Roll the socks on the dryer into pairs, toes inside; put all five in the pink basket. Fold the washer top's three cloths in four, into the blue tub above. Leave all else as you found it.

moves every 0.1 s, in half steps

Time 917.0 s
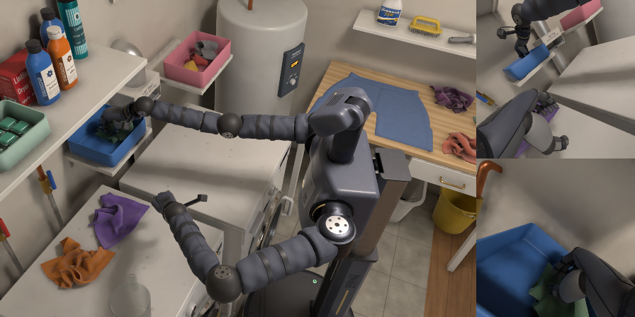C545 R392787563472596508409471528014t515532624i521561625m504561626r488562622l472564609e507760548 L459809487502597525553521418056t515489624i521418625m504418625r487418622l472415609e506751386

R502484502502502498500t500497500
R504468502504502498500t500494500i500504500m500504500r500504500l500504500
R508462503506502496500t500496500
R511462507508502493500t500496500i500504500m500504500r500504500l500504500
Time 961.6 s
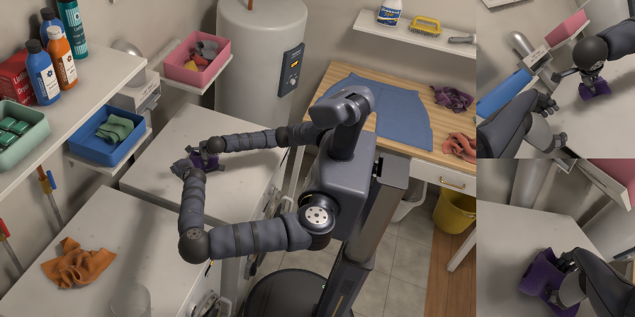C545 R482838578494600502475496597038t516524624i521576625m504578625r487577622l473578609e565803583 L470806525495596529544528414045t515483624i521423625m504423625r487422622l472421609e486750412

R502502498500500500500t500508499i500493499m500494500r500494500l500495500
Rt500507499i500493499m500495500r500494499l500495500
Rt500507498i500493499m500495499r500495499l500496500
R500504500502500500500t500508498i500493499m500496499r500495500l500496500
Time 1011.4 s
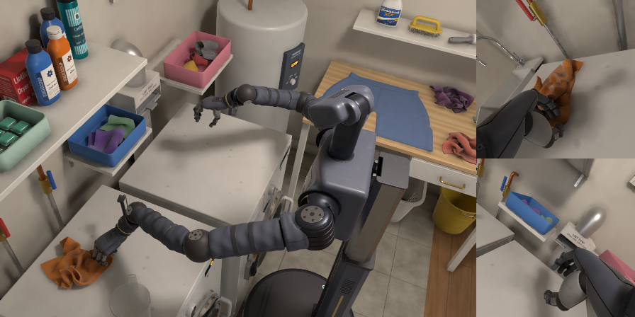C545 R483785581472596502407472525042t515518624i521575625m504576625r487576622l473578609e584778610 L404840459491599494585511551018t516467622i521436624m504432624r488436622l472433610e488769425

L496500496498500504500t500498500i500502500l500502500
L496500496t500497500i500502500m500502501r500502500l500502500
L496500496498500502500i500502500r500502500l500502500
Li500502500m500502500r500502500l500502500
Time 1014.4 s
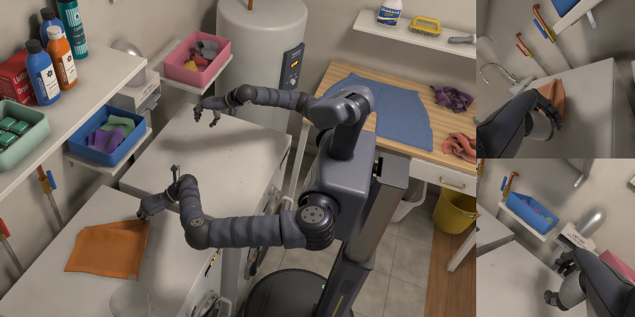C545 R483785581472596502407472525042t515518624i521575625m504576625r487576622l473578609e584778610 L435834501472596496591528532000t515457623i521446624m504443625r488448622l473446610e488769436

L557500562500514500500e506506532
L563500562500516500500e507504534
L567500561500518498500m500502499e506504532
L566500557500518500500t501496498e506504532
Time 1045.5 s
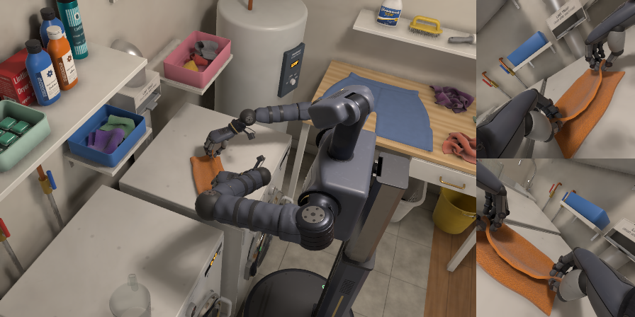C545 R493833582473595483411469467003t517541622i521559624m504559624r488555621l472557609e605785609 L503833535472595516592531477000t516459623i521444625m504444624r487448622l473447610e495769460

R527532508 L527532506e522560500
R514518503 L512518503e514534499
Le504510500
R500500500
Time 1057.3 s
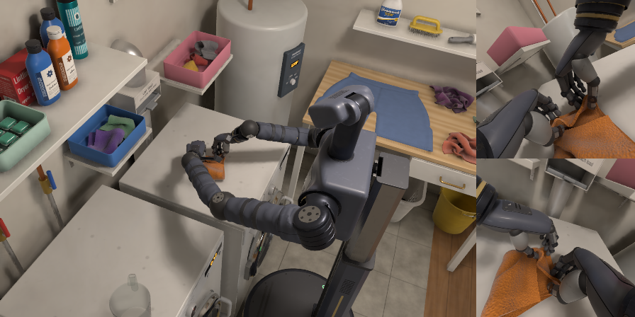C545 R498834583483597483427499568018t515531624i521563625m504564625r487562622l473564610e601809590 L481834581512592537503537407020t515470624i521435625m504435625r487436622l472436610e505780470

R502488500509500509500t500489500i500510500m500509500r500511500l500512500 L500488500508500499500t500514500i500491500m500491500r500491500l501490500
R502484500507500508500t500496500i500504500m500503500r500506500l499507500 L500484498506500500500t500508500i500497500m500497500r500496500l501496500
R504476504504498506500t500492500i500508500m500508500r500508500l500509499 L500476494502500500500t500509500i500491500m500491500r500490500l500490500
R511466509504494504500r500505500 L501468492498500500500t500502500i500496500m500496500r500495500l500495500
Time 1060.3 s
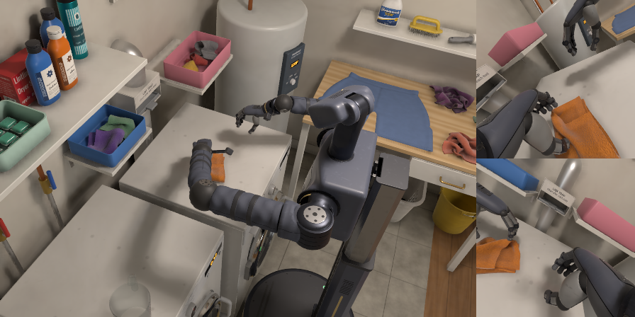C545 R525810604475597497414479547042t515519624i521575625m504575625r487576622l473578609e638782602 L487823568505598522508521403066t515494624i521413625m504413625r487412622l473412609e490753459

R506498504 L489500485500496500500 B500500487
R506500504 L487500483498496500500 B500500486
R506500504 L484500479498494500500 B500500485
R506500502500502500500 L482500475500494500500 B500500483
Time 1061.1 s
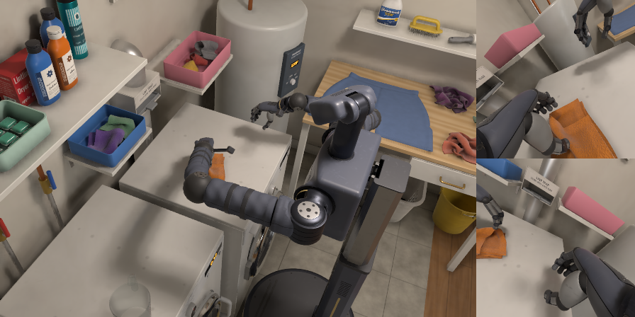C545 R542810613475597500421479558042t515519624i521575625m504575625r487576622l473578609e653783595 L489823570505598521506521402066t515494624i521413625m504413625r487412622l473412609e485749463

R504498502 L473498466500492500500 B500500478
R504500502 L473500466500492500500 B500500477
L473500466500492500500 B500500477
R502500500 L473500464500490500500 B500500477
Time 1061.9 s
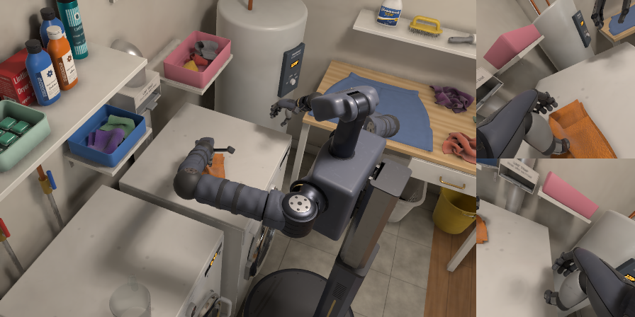C545 R563810620475597504430479569042t515519624i521575625m504575625r487576622l473578609e670784586 L489823571505598521505521402066t515494624i521413625m504413625r487412622l473412609e477747465

Re500498498 L471500462500490500500e489504459 B500500477
L471500462500490500500e489506461 B500500478
R498500500 L471500464498490498500e489506459 B500500479
R496500500 L471500466498492500500e491504463 B500500479
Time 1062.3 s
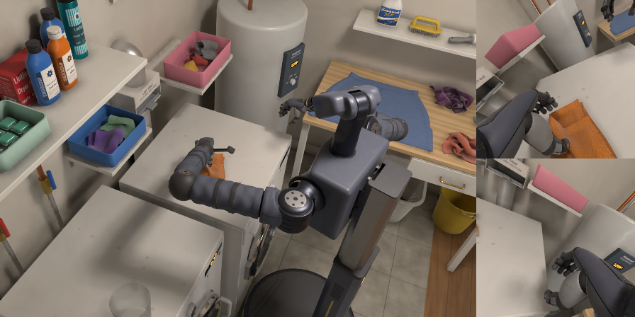C545 R573810622476597506435479573042t515519624i521575625m504575625r487576622l473578609e677784581 L489822570506598521507521402066t515494624i521413625m504413625r487412622l473412609e474749464

R496498498 L473500466500492500500e491506465 B500500480
R496498498 L474498468500492500500e491500461 B500500482
R496502498 L475504466500492500500e491504463 B500500483
R494498498500498500500e495492508 L476498470500492500500e493502466 B500500484
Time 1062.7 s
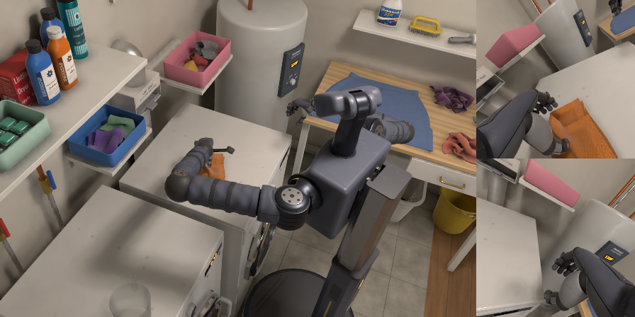C545 R580810624476597507440479577042t515519624i521575625m504575625r487576622l473578609e683785577 L488822569505598521507521402066t515494624i521413625m504413625r487412622l473412609e471750463

R494500498 L480500471500494500500 B500500485
R494500500 L480498475500494500500 B500500487
R494502498500498500500 L482504475500494500500 B500500489
R492498499 L482500479500496500500 B500500491
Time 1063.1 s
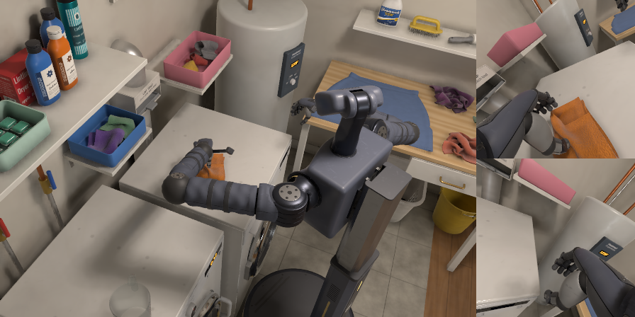C545 R585810624476597508442479578042t515519624i521575625m504575625r487576622l473578609e686783575 L488822568505598522508521403066t515494624i521413625m504413625r487412622l473412609e469751462

R492498499 L485500481500496500500 B500500492
R492500499 L487498485500496500500 B500500494
R492500499500498500500 L491500489500496500500 B500500496
R492500499 L493500490
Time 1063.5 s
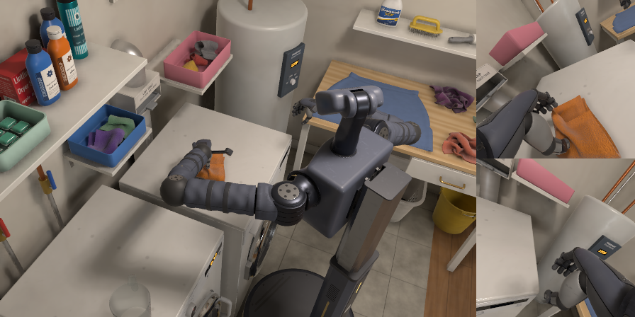C545 R586810624476597508442479579042t515519624i521575625m504575625r487576622l473578609e687782575 L487822567505598522509521403066t515494624i521413625m504413625r487412622l473412609e468751460

R492500499500498500500 L495500492500498500500
R492500499 L496500494
R494500500500498500500 L498500494
hold
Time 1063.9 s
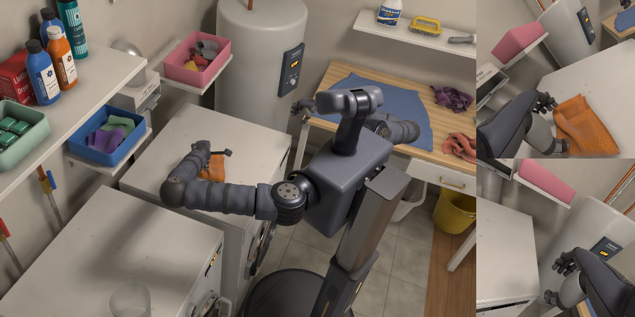C545 R585810624476597508441479578042t515519624i521575625m504575625r487576622l473578609e686782576 L486823566505598522510521403066t515494624i521413625m504413625r487412622l473412609e468752459

L500500500
hold
hold
L526516526486500503500t500502500i500498500m500498500r500498500l500497499
L552534554472502506500t500504500i500496500m500496500r500496500l500495498
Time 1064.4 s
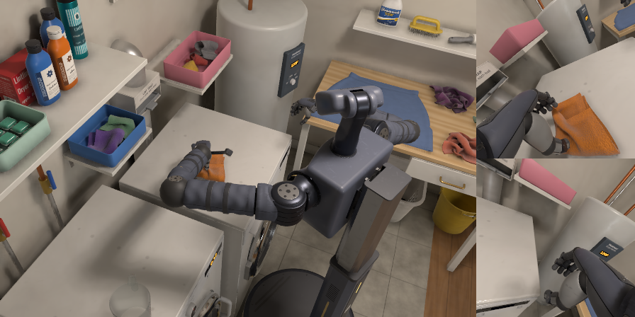C545 R584810624476597508441479578042t515519624i521575625m504575625r487576622l473578609e686782576 L488824567504598518510517402066t515494624i521412625m504412625r487412622l473411609e469751463

L561544564468502506500i500497500
L554548556472502506500e540498607
L532544532484500503500
L509536507494500502500
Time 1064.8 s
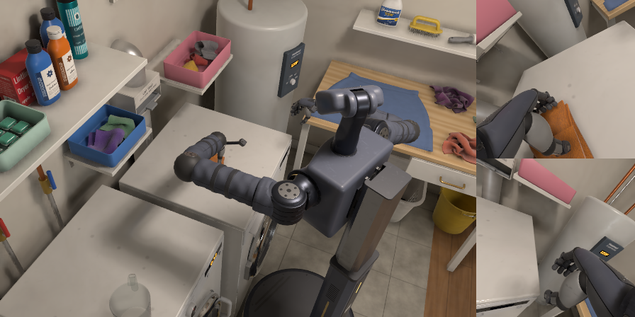C545 R585811625476597508441479578042t515519624i521575625m504575625r487576622l473578609e686782576 L498834578500600498508498400073t515497624i521410625m504409625r487409622l473410609e476752485

L498526496
L498516498502500500500t500497500i500503500m500503500r501503500l499500500
L500508502t500495500m500501500r501506500l499503500
L500504506t501490500i500505500m500502500r500506500l499503500
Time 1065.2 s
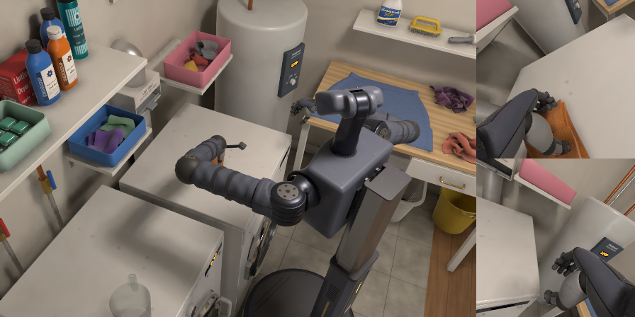C545 R584810624476597508441479578042t515519624i521575625m504575625r487576622l473578609e686782576 L498838578500600498508498400070t514496624i521411625m504411625r488411622l473412610e476754486

L501502508t501486500i500506500m500503500r500505500l500502500
L498502506t501487500i500506500m500504500r500504500l499500499
L498502506t501489500i500506500m500506500r500505500l499501498
L499502508500500500500t500490499i500507500m500506500r500506500l499502498
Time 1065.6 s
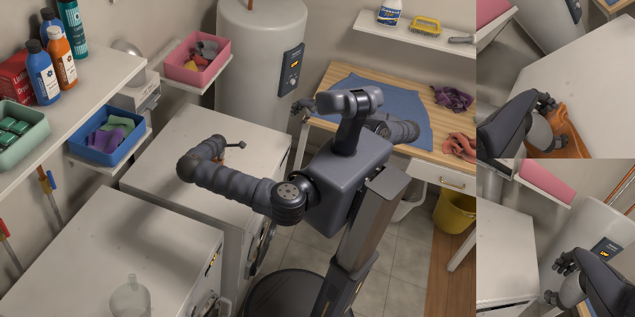C545 R584810624476597508441479578042t515519624i521575625m504575625r487576622l473578609e686782576 L498838580500600498508498400053t515485624i521418625m504415625r488417622l473417611e477754487

L499502508t500491499i500507500m500506500r500506500l500504498
L498502506t500491498i500507499m500506499r500506500l500504499
L498502506498500500500t500492499i500506499m500506499r500506500l500505500
L498502506t501493499i500505499m500506499r500506500l500505500
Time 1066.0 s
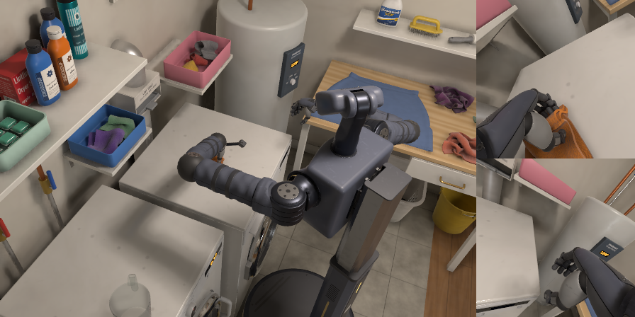C545 R585810624476597508441479578042t515519624i521575625m504575625r487576622l473578609e686782576 L498838581500600497508497400037t515477623i521426625m504422625r488425622l473423609e478754489

L501502508t501494500i500504500r500505500l500504500
L501502508t500494499i500504500m500504500r500504500l500504500
L498502506t500494499i500504500m500503500r500503500l500503500
L498502506t500494499i500504500m500504500r500503500l500503500
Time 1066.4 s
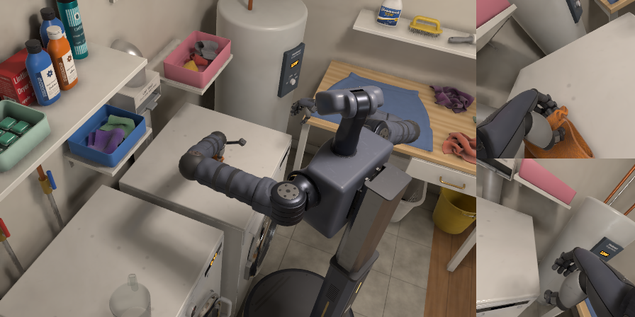C545 R585810624476597508441479578042t515519624i521575625m504575625r487576622l473578609e686782576 L498838583500600496508496400029t515473623i521430625m504427624r488430622l473428609e479754490

L499502508498500498500t501494499i500504500r500503500l500503500
L501502508t501494499i500504499m500503500r500503500l500503500
Lt501493499i500504499m500503500r500503500l500503500
hold
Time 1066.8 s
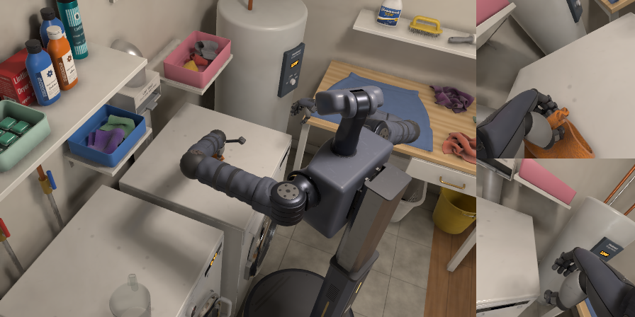C545 R585810624476597508441479578042t515519624i521575625m504575625r487576622l473578609e686782576 L498838584500600495508495400024t515471623i521433624m504431624r488433622l473432609e480755492

Li500504500m500502500r500502500l500502500
Lt501493499m500502500r500503500
Ll500502500
Lm500502500l500501500
L500502496t500498500i500502500m500501500r500499499l500499500
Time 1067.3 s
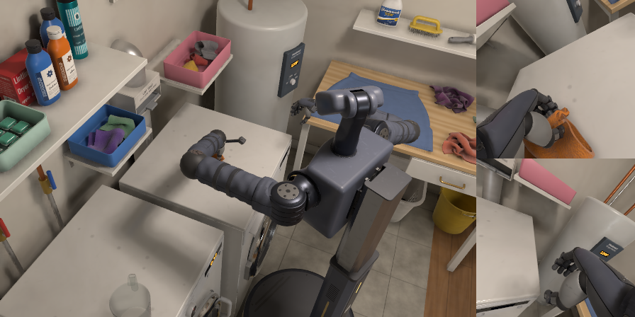C545 R585810624476597508441479578042t515519624i521575625m504575625r487576622l473578609e686782576 L498838584500600495508495400022t515470623i521434625m504432625r488435622l472434609e480755492

L499502492t500505500i500496500m500497500r500494499l500493500
L499502492t500509501i500494500m500495500r500492500l500491500
L499504492502500500500t500509501i500494500m500495500r500493500l500492500
L499502492t500511501i500492500m500494500r500493500l500493500
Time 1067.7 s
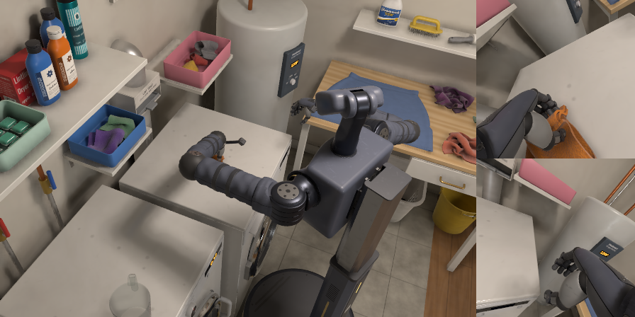C545 R585810624476597508441479578042t515519624i521575625m504575625r487576622l473578609e686782576 L498838583500600496508496400035t515477624i521427625m504427625r488427622l472425609e479754490

L501502490t500511500l500495500
L499502490t500512500i500495500m500495500r500495500l500495500
L499502492t500510500i500497500m500496500r500496500l500496500
L499502492502500500500t500510500i500496500m500495500r500495500l500495500
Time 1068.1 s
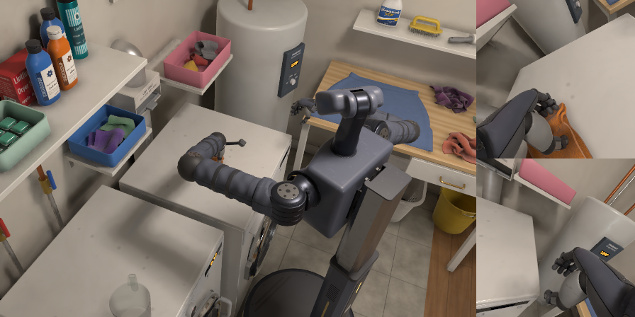C545 R585810624476597508441479578042t515519624i521575625m504575625r487576622l473578609e686782576 L498838581500600497508497400053t515489624i521421625m504421625r488421622l472419609e478754489

L501502492t500510499i500495500m500495500r500494500l500494500e498494498
L501502492t500509499i500495500m500495500r500495500l501497500e498494496
L499502492t501509499i500494500m500494500r500494500l500495500
L499502492r500495500
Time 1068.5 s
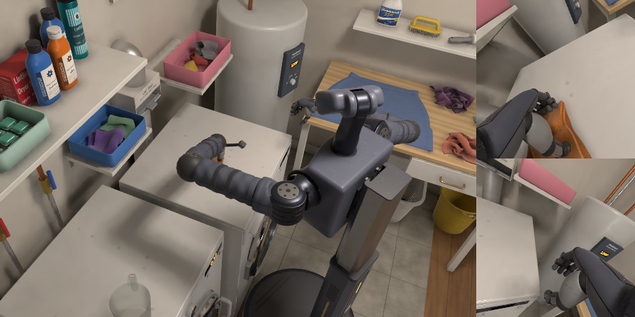C545 R584810624476597508441479578042t515519624i521575625m504575625r487576622l473578609e686782576 L498838579500600497508497400069t515499623i521414625m504414625r487414622l472412609e477754488

L499500492t501507500i500493500m500494500r500494500l500494499
L499500492t500504500
L499498492502500500500t500501500i500498500m500498500r500499500l500499499
L501488486504500498500t500497501i500503500m500501500r500505500l500503501
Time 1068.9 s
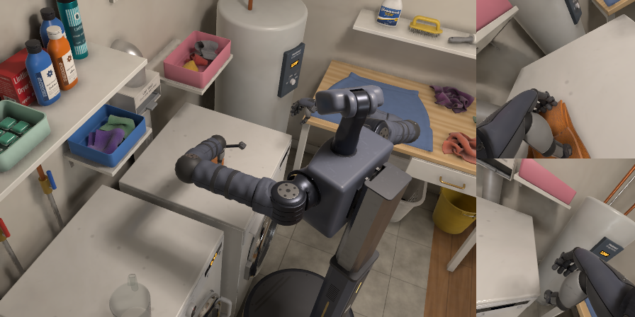C545 R584810624476597508441479578042t515519624i521575625m504575625r487576622l473578609e686782576 L498838577501600498508498400077t515502623i521409625m504410625r487410622l473411609e476754486

L500478478506500494500t500490501i500506500m500503500r500507500l500505500
L498478476501500490500t500486501i500507500m500504500l500503500
L501484480497500490500t500486500i500506500m500504500r500503500l499502499
L501492490t500499500i500499500m500501500r500499500l499500499
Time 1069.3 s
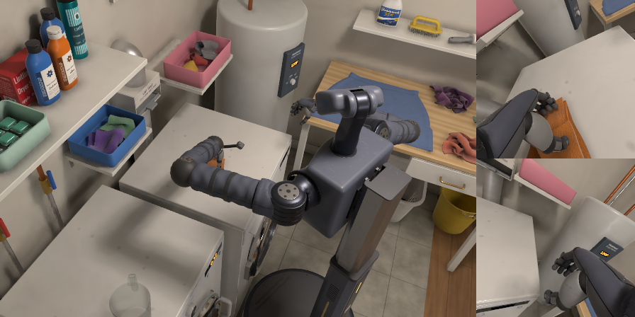C545 R584810624476597508441479578042t515519624i521575625m504575625r487576622l473578609e686782576 L498834573507600499508498400057t515488624i521417625m504414625r487416622l473417611e474751480

Lr500497500l500496499
Ll500494499
hold
hold
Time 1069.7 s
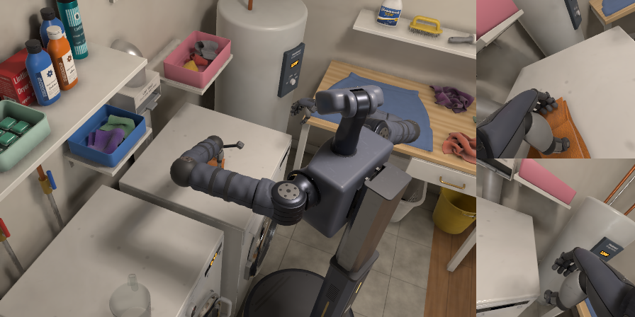C545 R584810624476597508441479578042t515519624i521575625m504575625r487576622l473578609e686782576 L499834573507600498508498400063t515492625i521414625m504414625r487414622l473413610e473751480

hold
L498506478514500501500t500495500i500506500m500505500r500505500l499501499
L499512460524500502500l499500499
L499516466518500501500t500495500m500505500r500505500l499500499
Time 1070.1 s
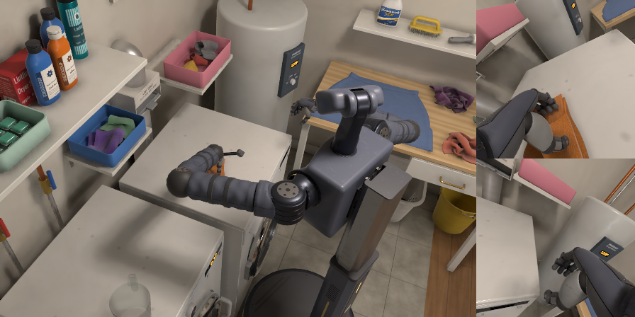C545 R584810625476597508441479578042t515519624i521575625m504575625r487576622l473578609e686782576 L498835568506599509508509401055t515488625i521419625m504418625r487418622l473417611e471755472

L501516486t500496500i500503500m500504500r500504500l499498498
L502512500m500501500r500506500l499504498
Lt500493499i500505500m500502500r500506500l500507498
Lt500488499i500507500m500503500r500505500l500506499
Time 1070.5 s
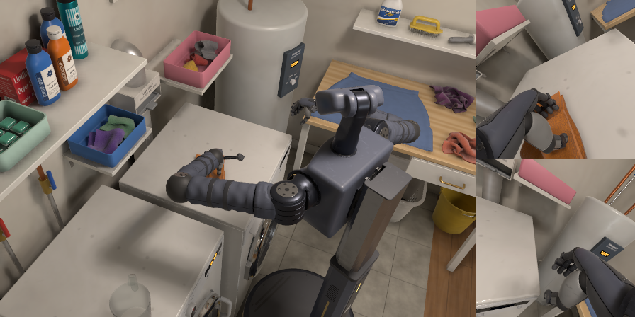C545 R585810625476597508441479578042t515519624i521575625m504575625r487576622l473578609e686782576 L499837568506599510508510401046t515483624i521423625m504421625r487424622l473422609e471758470

Lm500504500r500504500l500504500
Li500505499m500504499r500504500l500504500
Li500503500m500504500r500505500l500506500
Lt499500500r500505500l500505500
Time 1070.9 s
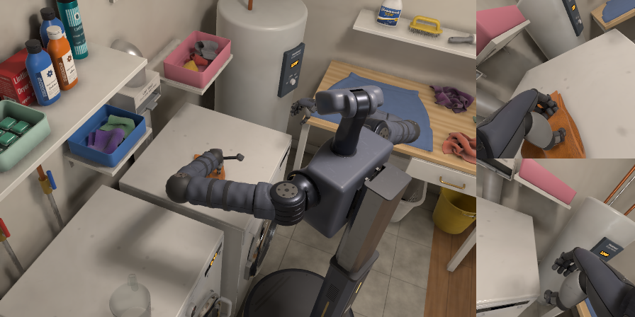C545 R584810624476597508441479578042t515519624i521575625m504575625r487576622l473578609e686782576 L499837568506599510508510401032t516475624i521429625m504426625r488429622l473428609e471758470

Lt500501500m500503500r500504500l500504500
Li500501500m500502500r500503500l500503500
Lt500501500r500502500
Lr500502500
Ll500501500
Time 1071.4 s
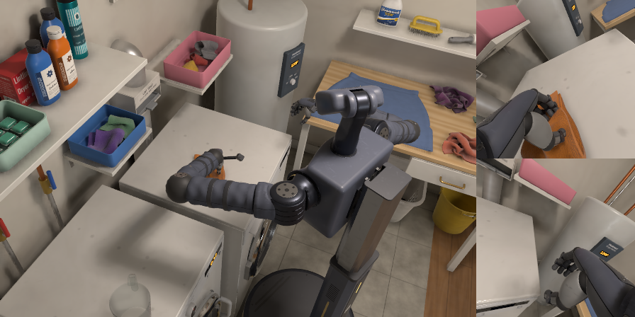C545 R584810624476597508441479578042t515519624i521575625m504575625r487576622l473578609e686782576 L499837568506599510508510401032t515476624i521430625m504428625r488433622l473432609e471758470

L500502498502500500500t500497500i500502500m500502500
L500500496506500500500t500493499i500505499m500503500
L500500494508500499500t500492499r500501500l500501500
L500500494508500499500t500493499i500504500m500503500r500502500l500502500
